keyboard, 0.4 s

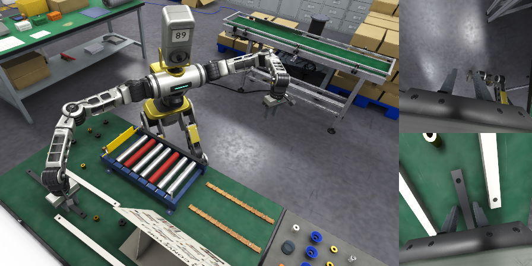R -493 978 515, 0 100 0, -55 0 -83, 34. L 400 810 949, 0 100 0, -88 0 -47, 39. Base. Camera 997, 3 71 70, 100 -5 0

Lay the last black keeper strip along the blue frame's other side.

R> f4
